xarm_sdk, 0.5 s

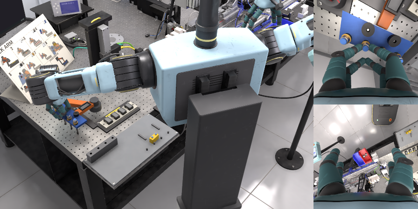R 288 -348 496, 0 0 -100, 0 100 0, 112, tips 19 -66 131, 19 66 131, -19 66 131, -19 -66 131. L 449 464 117, 1 0 -100, -61 -79 -1, 9, tips 18 12 130, 19 -13 131, -19 -6 128, -19 5 128. Base. Camera -758 396 1180, 71 -22 -67, -30 -95 0
right.set_servo_cartesian([287.8, -348.4, 496.4, 179.9, 0.0, -180.0])
right.set_gripper_position(850)
right.move_thumb(18.6, -65.8, 131.2)
right.move_index(18.6, 65.7, 131.2)
right.move_middle(-18.6, 65.7, 131.2)
right.move_ring(-18.6, -65.7, 131.2)
left.set_servo_cartesian([448.8, 463.8, 117.3, -179.6, -0.2, -37.9])
left.set_gripper_position(69)
left.move_thumb(18.2, 12.2, 130.2)
left.move_index(18.6, -13.1, 130.9)
left.move_middle(-18.6, -6.3, 128.1)
left.move_ring(-18.6, 4.7, 128.0)
base.move(0.0, 0.0, 0.0)

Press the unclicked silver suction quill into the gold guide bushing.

right.set_servo_cartesian([290.0, -346.7, 496.5, 179.9, -0.1, -180.0])
left.set_servo_cartesian([449.2, 463.3, 120.5, -179.9, 0.2, -38.0])
left.set_gripper_position(0)
left.move_thumb(18.1, -14.2, 114.9)
left.move_index(19.6, 28.0, 101.6)
left.move_middle(-18.6, 25.0, 104.9)
left.move_ring(-18.6, -25.8, 103.8)
base.move(0.1, 0.0, 0.0)
